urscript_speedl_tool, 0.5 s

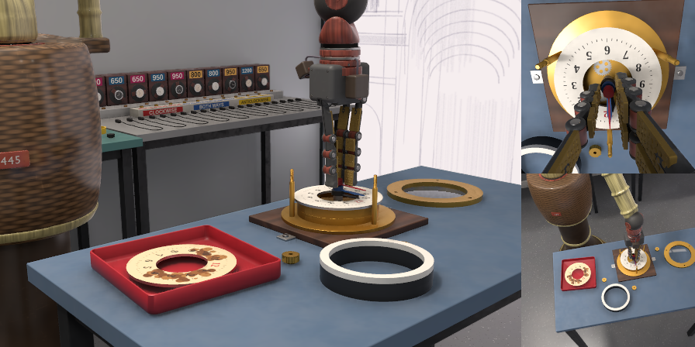R 124 249 1037, 0 100 0, 75 0 66, 19. Camera 334, 0 23 97, 100 1 0

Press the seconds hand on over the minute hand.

speedl(in_tool([0.001, 0.000, -0.021, 0.00, 0.00, 0.00]), a=5)
rq_move(255)
